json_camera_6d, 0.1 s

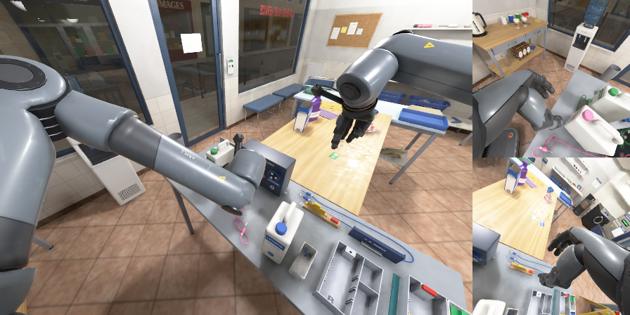R 327 -53 492, 1 78 63, 80 -38 46, 52, tips 16 12 123, 27 81 124, 6 81 124, -13 40 67. L -60 70 546, 11 19 98, 97 -23 -6, 52, tips 16 -13 123, 27 -81 124, 6 -81 125, -13 -40 66. Base. Camera 1654, 0 -77 -63
{"right": {"position": [0.327, -0.053, 0.492], "rotation": [-0.594, -0.500, 0.630, 0.804, -0.379, 0.457], "gripper": 0.052, "thumb": [0.016, 0.012, 0.123], "index": [0.027, 0.081, 0.124], "middle": [0.006, 0.081, 0.124], "ring": [-0.013, 0.040, 0.067]}, "left": {"position": [-0.060, 0.070, 0.546], "rotation": [-0.215, -0.954, 0.209, 0.971, -0.232, -0.060], "gripper": 0.052, "thumb": [0.016, -0.013, 0.123], "index": [0.027, -0.081, 0.124], "middle": [0.006, -0.081, 0.125], "ring": [-0.013, -0.040, 0.066]}, "base": [0.000, 0.000, 0.000]}

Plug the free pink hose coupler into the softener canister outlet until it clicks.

{"right": {"position": [0.327, -0.033, 0.508], "rotation": [-0.594, -0.498, 0.632, 0.804, -0.381, 0.457], "gripper": 0.052, "thumb": [0.017, 0.012, 0.123], "index": [0.027, 0.081, 0.124], "middle": [0.006, 0.082, 0.124], "ring": [-0.013, 0.040, 0.066]}, "left": {"position": [-0.061, 0.089, 0.562], "rotation": [-0.215, -0.954, 0.209, 0.971, -0.232, -0.060], "gripper": 0.052, "thumb": [0.017, -0.013, 0.123], "index": [0.027, -0.082, 0.125], "middle": [0.006, -0.081, 0.125], "ring": [-0.013, -0.040, 0.066]}, "base": [0.000, 0.000, 0.000]}
